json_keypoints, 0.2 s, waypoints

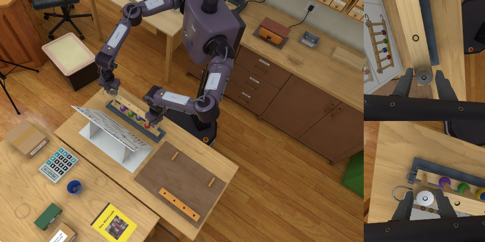R 585 -29 1021, -1 0 -100, -82 58 1, 40. L 409 245 1021, 0 0 -100, -96 -28 0, 40. Base. Camera 641 887 2326, -25 -40 -88, -92 38 9
{"right": {"points": [585.8, -29.2, 1140.9, 609.4, -46.2, 1020.7, 560.5, -11.5, 1021.1]}, "left": {"points": [408.9, 245.6, 1141.1, 380.1, 236.9, 1021.1, 437.8, 253.6, 1021.1]}, "base": [0.0, 0.0, 0.000]}

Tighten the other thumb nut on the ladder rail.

{"right": {"points": [585.3, -28.9, 1141.4, 609.0, -45.9, 1021.2, 560.0, -11.3, 1021.6]}, "left": {"points": [409.2, 246.3, 1141.7, 379.4, 237.5, 1021.7, 438.9, 254.3, 1021.7]}, "base": [-0.1, 0.0, 0.000]}
